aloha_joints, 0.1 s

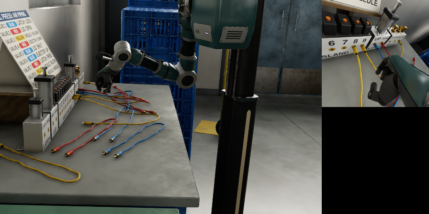R joints -10 19 8 124 -11 -97 69, 387 -346 77, 9 7 -99, 31 -95 -4, 12, tips 17 28 107, 17 66 108, 6 43 74, -10 40 63, -22 39 57. Torso joints 761. Base. Camera 758 1225 492, -37 -89 -28, -93 37 5
[-0.181, 0.324, 0.141, 2.157, -0.195, -1.695, 1.203, 0.12, 0.017, 0.028, 0.107, 0.017, 0.066, 0.108, 0.006, 0.043, 0.074, -0.010, 0.040, 0.063, -0.022, 0.039, 0.057, 0.761, 0.000, 0.000, 0.000]

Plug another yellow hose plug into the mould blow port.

[-0.473, 0.402, 0.300, 2.280, 0.152, -1.417, 0.987, 0.13, 0.017, 0.028, 0.107, 0.017, 0.066, 0.107, 0.006, 0.043, 0.074, -0.010, 0.041, 0.065, -0.021, 0.039, 0.059, 0.761, 0.000, 0.000, 0.000]
